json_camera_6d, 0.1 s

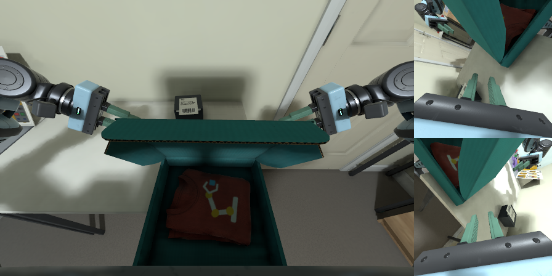R 214 -33 373, -81 35 46, -54 -75 -38, 24. L -198 -36 369, 81 35 48, -55 74 39, 24. Base. Head 0 49. Camera 423, 0 -66 -75
{"right": {"position": [0.214, -0.033, 0.373], "rotation": [-0.211, 0.560, -0.801, -0.542, -0.749, -0.381], "gripper": 0.024}, "left": {"position": [-0.198, -0.036, 0.369], "rotation": [0.217, 0.577, -0.788, -0.547, 0.740, 0.391], "gripper": 0.024}, "base": [0.000, 0.000, 0.000], "head": [0.000, 0.850]}

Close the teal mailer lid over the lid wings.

{"right": {"position": [0.217, -0.013, 0.371], "rotation": [-0.182, 0.643, -0.744, -0.535, -0.700, -0.474], "gripper": 0.015}, "left": {"position": [-0.202, -0.015, 0.369], "rotation": [0.181, 0.659, -0.730, -0.542, 0.686, 0.485], "gripper": 0.015}, "base": [0.000, 0.000, 0.000], "head": [-0.001, 0.850]}
